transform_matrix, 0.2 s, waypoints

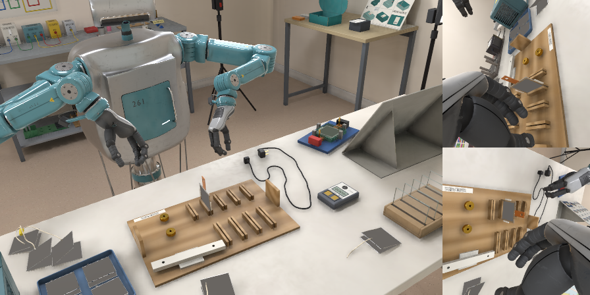R 498 -276 272, 69 -20 -69, -11 92 -37, 40, tips 15 20 124, 24 75 125, 6 75 125. L 448 76 138, 31 4 -95, -36 93 -8, 22, tips 15 -29 124, 24 -65 126, 6 -66 125. Base. Camera 1311 -622 785, -68 54 -50, 65 76 -6
right matrix: -0.712 -0.110 0.693 0.498 -0.335 0.921 -0.198 -0.276 -0.617 -0.373 -0.693 0.272; gripper: 0.040; thumb: 0.015 0.020 0.124; index: 0.024 0.075 0.125; middle: 0.006 0.075 0.125
left matrix: -0.882 -0.355 0.310 0.448 -0.362 0.931 0.038 0.076 -0.302 -0.079 -0.950 0.138; gripper: 0.022; thumb: 0.015 -0.029 0.124; index: 0.024 -0.065 0.126; middle: 0.006 -0.066 0.125
base: 0.000 0.000 0.000

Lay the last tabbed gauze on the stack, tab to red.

right index: 0.024 0.074 0.125; middle: 0.006 0.074 0.125
left matrix: -0.883 -0.330 0.333 0.448 -0.339 0.940 0.033 0.071 -0.324 -0.083 -0.942 0.138
